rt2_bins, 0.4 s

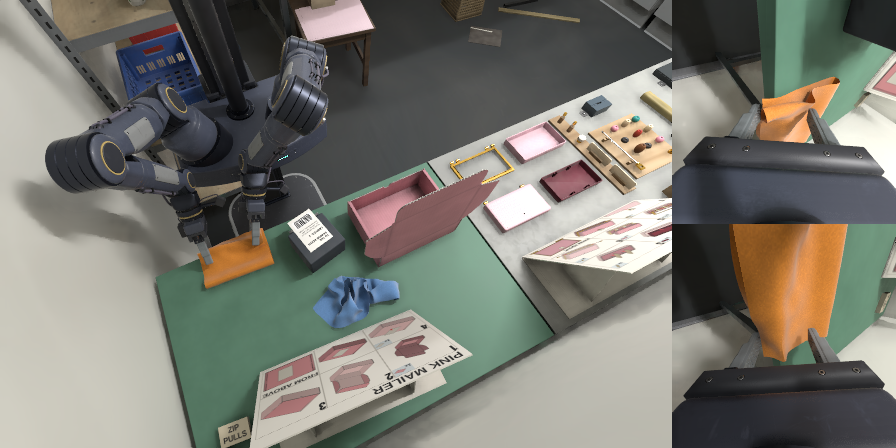R 347 -255 831, 61 -9 -79, 79 1 61, 68. L 350 -114 831, 57 -38 -73, 79 0 61, 68. Base. Camera 855 -50 1754, -42 17 -89, 42 91 -3

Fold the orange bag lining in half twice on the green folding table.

0 132 128 141 128 126 128 98 131 128 143 127 128 128 97 128 128 128
